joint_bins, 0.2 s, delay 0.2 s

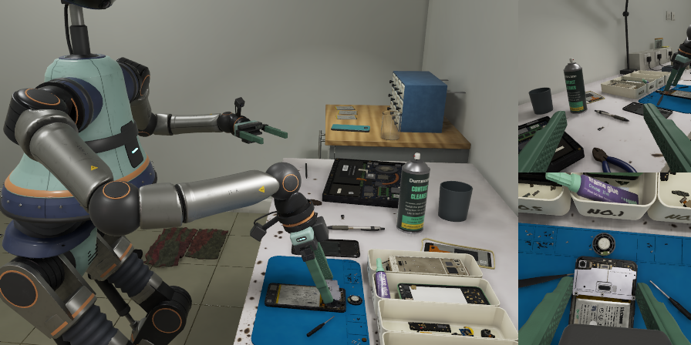R joints 64 38 -66 76 57 -73 35, 607 -258 37, 38 1 -92, -1 -100 -1, 65. L joints -22 48 18 109 -45 43 -83, 443 295 167, 71 -71 0, -71 -71 0, 80. Torso joints 268. Camera 588 -1067 563, -13 93 -35, 99 13 -1

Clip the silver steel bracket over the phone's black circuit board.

126 127 128 126 127 131 128 193 128 128 128 128 128 128 128 255 128
